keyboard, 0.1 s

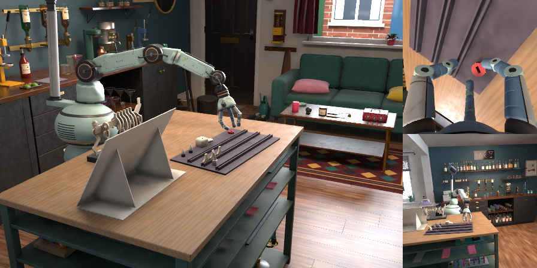R 157 631 2005, 30 92 -25, -72 39 58, 51, tips 0 -34 146, 29 17 146, -29 16 147. Base. Camera 683, 0 32 95, 100 0 0

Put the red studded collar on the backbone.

> f3
